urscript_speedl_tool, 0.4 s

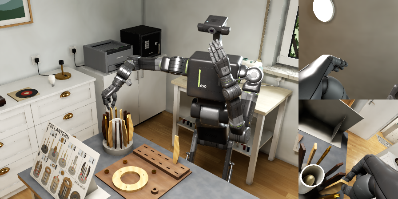R -229 815 1552, -1 100 0, -87 -1 -49, 0, tips 15 37 124, 17 53 125, 6 45 63, -10 43 56, -22 42 51. L 328 431 1434, -34 -53 78, 21 76 61, 96, tips 15 12 123, 21 -106 124, 4 -106 125, -13 -107 122, -28 -104 102. Base. Camera 1885, 0 44 90, 100 0 0

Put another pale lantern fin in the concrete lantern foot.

speedl(in_tool([-0.004, 0.002, 0.004, 0.00, 0.00, 0.00]), a=5) # right
rq_move(255) # right
set_thumb([0.003, 0.003, 0.000]) # right
set_index([0.001, 0.002, 0.001]) # right
set_middle([0.000, 0.000, 0.000]) # right
set_ring([0.000, 0.000, 0.000]) # right
set_little([0.000, 0.000, 0.000]) # right
speedl(in_tool([0.000, 0.000, 0.000, 0.00, 0.00, 0.00]), a=5) # left
rq_move(0) # left
set_thumb([0.000, 0.000, 0.000]) # left
set_index([0.000, 0.000, 0.000]) # left
set_middle([0.000, 0.000, 0.000]) # left
set_ring([0.000, 0.000, 0.000]) # left
set_little([0.000, 0.000, 0.000]) # left
set_base([0.000, 0.000, 0.000])
